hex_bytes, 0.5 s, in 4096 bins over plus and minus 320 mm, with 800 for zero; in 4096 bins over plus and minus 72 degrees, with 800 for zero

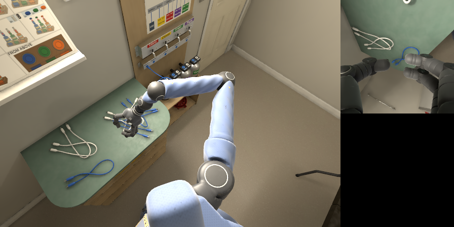R -243 930 391, -59 77 -24, 74 39 -55, 26, tips 0 -25 159, 15 23 160, -15 24 160. Base. Camera 1950, 4 88 48, 100 -5 0

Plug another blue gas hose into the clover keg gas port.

6337A09B87708D68D4D39800800800800800800800800800800800800
